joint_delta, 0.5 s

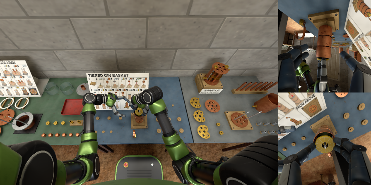R joints -27 -1 118 25 -86 147, 420 1 183, -4 -1 -100, -41 -91 2, 44, tips 0 -31 146, 12 31 146, -12 30 147. L joints 11 -1 94 66 -78 167, 451 85 150, -29 -81 -51, 94 -33 -1, 85, tips 0 52 146, 12 -50 147, -12 -50 147. Torso joints 741. Base. Head 0 58. Camera 102 1 912, 53 0 -85, 0 -100 0

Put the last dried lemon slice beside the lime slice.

R500500500500501500516t500490500i500510500m500510500 L500500500500500500501t500500500i500500500m500500500 B500500500
